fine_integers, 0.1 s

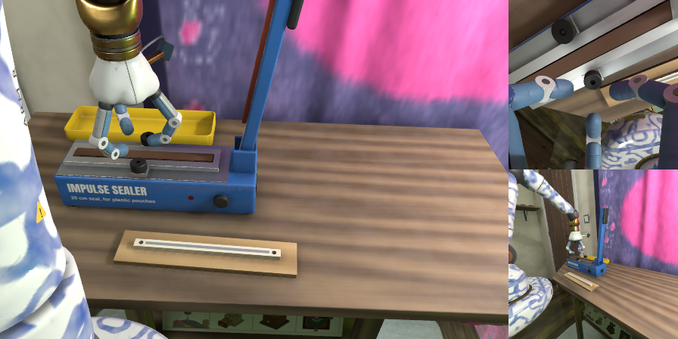R 445 95 130, 0 0 -100, -75 -66 -1, 40, tips 0 -31 134, 23 14 133, -23 14 133. Base. Camera -34 -162 527, 75 12 -65, 18 -98 3
44538,9500,13010,-28586,12934,-56,4015,0,-3079,13374,2292,1373,13268,-2298,1363,13267,0,0,0

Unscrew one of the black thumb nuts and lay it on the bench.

44544,9508,12717,-26943,16090,-63,3320,0,-2679,13374,1992,1173,13068,-1998,1163,13067,-14,-2,0
